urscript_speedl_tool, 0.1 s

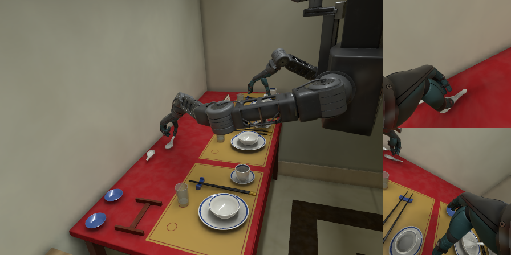R 326 497 1379, 0 100 0, -79 0 61, 96, tips 15 -12 123, 21 106 124, 4 106 125, -13 107 122. L -173 609 1201, 2 100 7, 96 0 -27, 18, tips 15 -30 125, 23 -63 125, 6 -64 125, -10 -40 66. Base. Camera 1435, -5 44 90, 99 11 0

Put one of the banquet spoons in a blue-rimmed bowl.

speedl(in_tool([0.000, 0.000, 0.000, 0.00, 0.00, 0.00]), a=5) # right
rq_move(0) # right
set_thumb([0.000, 0.000, 0.000]) # right
set_index([0.000, 0.000, 0.000]) # right
set_middle([0.000, 0.000, 0.000]) # right
set_ring([0.000, 0.000, 0.000]) # right
speedl(in_tool([-0.020, -0.029, 0.107, 0.00, 0.00, 0.00]), a=5) # left
rq_move(167) # left
set_thumb([0.000, 0.000, 0.000]) # left
set_index([0.000, 0.000, 0.000]) # left
set_middle([0.000, 0.000, 0.000]) # left
set_ring([0.000, 0.000, 0.000]) # left
set_base([0.000, 0.000, 0.00])
